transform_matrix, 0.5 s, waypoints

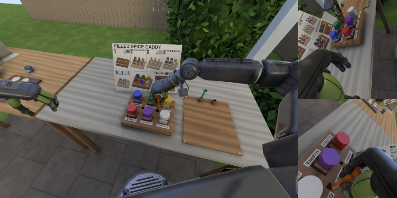R 440 -127 120, -1 0 -100, 36 93 0, 5, tips 14 34 124, 24 54 125, 6 53 125, -10 43 58, -21 41 52. L 411 332 212, -1 0 -100, -17 99 0, 61, tips 15 -9 125, 24 -85 126, 6 -85 125, -10 -40 66, -21 -39 60. Base. Head -11 50. Camera 98 -14 565, 63 -12 -77, -19 -98 0
right matrix: -0.932 0.363 -0.006 0.440 0.363 0.932 -0.003 -0.127 0.004 -0.005 -1.000 0.120; gripper: 0.005; thumb: 0.014 0.034 0.124; index: 0.024 0.054 0.125; middle: 0.006 0.053 0.125; ring: -0.010 0.043 0.058; little: -0.021 0.041 0.052
left matrix: -0.985 -0.170 -0.007 0.411 -0.170 0.985 0.000 0.332 0.007 0.001 -1.000 0.212; gripper: 0.061; thumb: 0.015 -0.009 0.125; index: 0.024 -0.085 0.126; middle: 0.006 -0.085 0.125; ring: -0.010 -0.040 0.066; little: -0.021 -0.039 0.060
base: 0.000 0.000 0.000
head: -0.190 0.873

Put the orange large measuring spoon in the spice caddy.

right matrix: -0.906 0.423 -0.032 0.440 0.422 0.906 0.033 -0.128 0.043 0.017 -0.999 0.112; gripper: 0.000; thumb: 0.015 0.040 0.123; index: 0.023 0.050 0.124; middle: 0.006 0.052 0.124; ring: -0.010 0.043 0.057
left matrix: -0.987 -0.163 -0.008 0.412 -0.163 0.987 0.003 0.332 0.008 0.004 -1.000 0.211; gripper: 0.062; thumb: 0.015 -0.008 0.125; middle: 0.006 -0.086 0.125; ring: -0.010 -0.041 0.065
head: -0.187 0.873
